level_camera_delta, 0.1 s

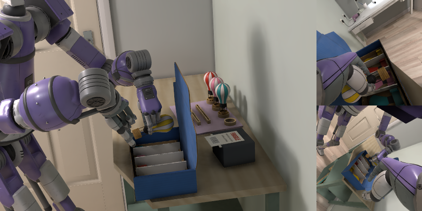R -120 544 1102, 41 91 6, -14 0 99, 18, tips 15 24 125, 15 70 126, 6 43 74, -10 40 66. L -92 677 1429, -3 99 15, -32 -15 94, 11, tips 15 -29 124, 15 -65 125, 6 -45 63, -10 -42 56. Base. Camera 815, -3 39 92, 100 9 0

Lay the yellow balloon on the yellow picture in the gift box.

R500500500500500500499t500500500i500500500m500499500r500500500 L511501444496508506489t502486496i502513496m500500500r500501500 B500500500
